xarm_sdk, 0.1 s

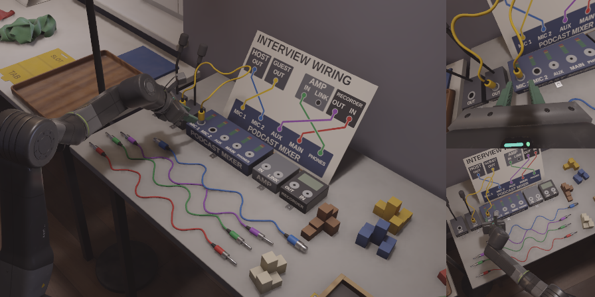R 705 135 98, 73 -4 -68, -21 -96 -17, 33. Base. Camera -89 -744 974, 56 52 -65, 70 -71 4
arm.set_servo_cartesian([704.6, 135.4, 97.6, -166.0, -45.1, -22.5])
arm.set_gripper_position(256)
base.move(0.0, 0.0, 0.0)

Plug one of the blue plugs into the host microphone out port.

arm.set_servo_cartesian([696.0, 136.8, 100.6, -163.3, -37.5, -29.2])
base.move(0.1, -0.2, 0.0)
